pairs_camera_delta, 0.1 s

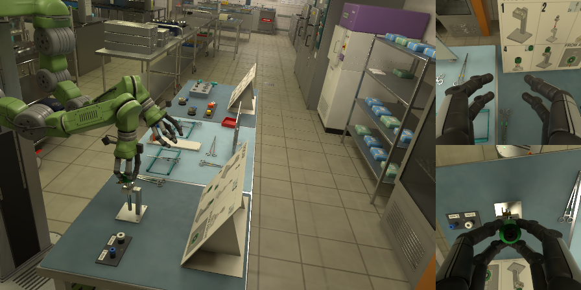R -309 109 1112, -10 89 44, 21 -42 88, 20, tips 19 -16 146, 18 21 146, -18 3 145, -18 -4 145. L -171 -24 1254, 59 77 23, -21 43 -88, 52, tips 18 34 146, 18 -34 147, -18 -33 147, -18 34 147. Base. Camera 792, 10 -89 -45

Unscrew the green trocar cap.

R: position x=-3 y=+0 z=+2 rotation rx=+3.4 ry=-25.4 rz=-12.6 grip=-15 thumb thumb_x=+0 thumb_y=+9 thumb_z=-4 index index_x=+0 index_y=-16 index_z=-5 middle middle_x=+0 middle_y=-11 middle_z=-6 ring ring_x=+0 ring_y=+13 ring_z=-6 | L: position x=-1 y=-1 z=+0 rotation rx=-0.1 ry=+0.0 rz=+0.0 grip=-1 thumb thumb_x=+0 thumb_y=-1 thumb_z=+0 index index_x=+0 index_y=+0 index_z=+0 middle middle_x=+0 middle_y=+0 middle_z=+0 ring ring_x=+0 ring_y=+0 ring_z=+0 | base forward=+0 left=+0 turn_left=+0.0
